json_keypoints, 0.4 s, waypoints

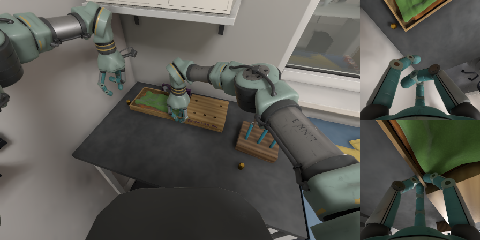R 608 0 31, -1 1 -100, 18 -98 -1, 8, tips 0 -7 149, 13 8 148, -12 7 147. L 635 233 180, 0 0 -100, -34 -94 0, 35, tips 0 -28 103, 7 -4 147, -36 -20 146. Base. Head -1 47. Camera 106 1 566, 68 -1 -74, -1 -100 0
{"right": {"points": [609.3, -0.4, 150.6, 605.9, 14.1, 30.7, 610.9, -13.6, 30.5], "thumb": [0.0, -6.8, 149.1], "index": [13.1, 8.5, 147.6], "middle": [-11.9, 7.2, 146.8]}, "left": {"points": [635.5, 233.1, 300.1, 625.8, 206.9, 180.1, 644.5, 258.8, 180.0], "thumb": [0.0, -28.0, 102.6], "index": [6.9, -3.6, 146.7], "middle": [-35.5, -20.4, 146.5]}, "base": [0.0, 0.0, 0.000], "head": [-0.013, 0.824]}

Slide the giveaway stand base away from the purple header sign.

{"right": {"points": [610.8, -1.4, 150.2, 604.6, 29.7, 30.1, 616.3, -33.5, 30.4], "thumb": [0.0, 28.8, 120.6], "index": [-27.5, -15.8, 109.3], "middle": [26.1, -14.8, 112.5]}, "left": {"points": [636.1, 232.5, 299.8, 626.3, 206.4, 179.9, 645.0, 258.3, 179.7], "thumb": [0.0, -28.0, 101.9], "index": [7.0, -3.8, 146.8], "middle": [-35.6, -21.1, 147.1]}, "base": [0.0, 0.5, -0.001]}
